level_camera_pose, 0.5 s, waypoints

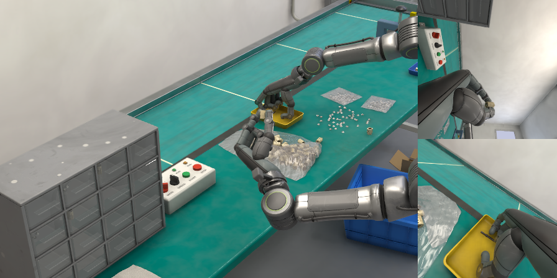R 195 1051 1966, -7 99 -12, -87 0 49, 27, tips 19 24 127, 20 87 128, 8 52 87, -12 48 78, -25 47 70. L 111 731 1379, 32 -64 69, 74 -28 -61, 1, tips 18 -42 148, 19 -68 149, 8 -53 75, -12 -52 66, -26 -49 60. Camera 1050, -1 50 87, 100 3 0
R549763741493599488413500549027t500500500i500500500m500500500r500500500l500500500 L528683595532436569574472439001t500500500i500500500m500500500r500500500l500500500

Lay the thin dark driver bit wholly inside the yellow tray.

R549761741494599488413500549024t500502502i500497501m500500501r500500499l500501499 L528683595532436569574472439000t500492498i501509497r500500499l501500500
